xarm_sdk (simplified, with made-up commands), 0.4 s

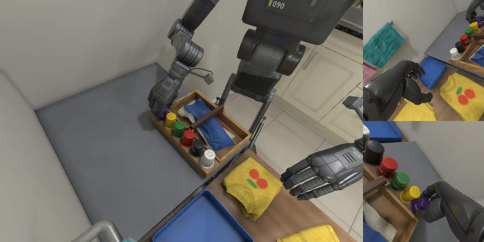R 411 -255 85, -2 -14 -99, 99 -17 0, 30, tips 15 26 124, 21 69 126, 4 71 126, -12 64 121, -27 66 109. L 510 179 193, 12 -12 -98, -69 70 -17, 55, tips 15 -12 124, 21 -82 125, 4 -82 125, -13 -83 122, -27 -85 109. Base. Camera 810 -18 608, -58 -24 -78, -47 88 8
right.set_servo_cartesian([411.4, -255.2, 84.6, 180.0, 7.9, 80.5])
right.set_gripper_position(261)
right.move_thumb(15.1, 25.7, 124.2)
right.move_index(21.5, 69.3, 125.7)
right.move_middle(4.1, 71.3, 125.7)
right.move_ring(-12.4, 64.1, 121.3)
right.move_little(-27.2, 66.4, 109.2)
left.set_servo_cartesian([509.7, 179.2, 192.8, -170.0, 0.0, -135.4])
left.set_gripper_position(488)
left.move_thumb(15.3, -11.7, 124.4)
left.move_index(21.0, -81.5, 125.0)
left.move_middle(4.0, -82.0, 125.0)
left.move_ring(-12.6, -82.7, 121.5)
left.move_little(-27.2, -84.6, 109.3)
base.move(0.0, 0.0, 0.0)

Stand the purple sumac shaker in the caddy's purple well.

right.set_servo_cartesian([411.4, -255.5, 82.7, 180.0, 7.9, 80.5])
right.set_gripper_position(131)
right.move_thumb(16.0, 31.9, 123.3)
right.move_index(21.4, 65.8, 124.7)
right.move_middle(4.1, 69.2, 124.7)
right.move_ring(-12.5, 64.0, 121.3)
right.move_little(-27.2, 66.3, 109.2)
left.set_servo_cartesian([509.6, 179.2, 192.9, -170.0, 0.0, -135.4])
left.set_gripper_position(492)
left.move_thumb(14.6, -12.1, 124.4)
left.move_index(21.0, -81.3, 125.0)
left.move_middle(4.0, -82.2, 125.0)
left.move_ring(-12.8, -82.3, 121.6)
base.move(0.1, -0.1, 0.0)
